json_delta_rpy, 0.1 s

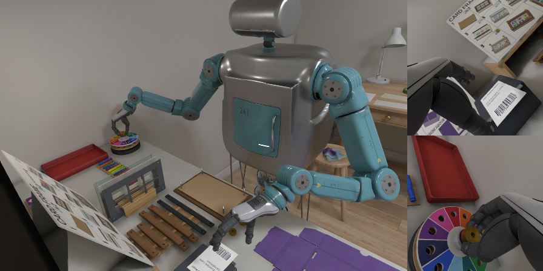R 318 -692 911, 0 0 -100, 64 -77 0, 22, tips 15 28 124, 25 65 125, 6 65 124. L 496 198 948, 46 -12 -88, -85 23 -48, 96, tips 15 12 123, 21 -106 124, 4 -106 125. Base. Camera 849 511 1496, -60 -66 -46, -71 70 -8

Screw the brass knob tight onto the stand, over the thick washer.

{"right": {"rotation": {"roll": 0.0, "pitch": 0.0, "yaw": -9.2}, "grip": 0.07, "thumb": {"thumb_x": 0.4, "thumb_y": 3.6, "thumb_z": -1.1}, "index": {"index_x": -0.7, "index_y": -1.1, "index_z": 0.0}, "middle": {"middle_x": 0.2, "middle_y": -2.0, "middle_z": -0.1}}}
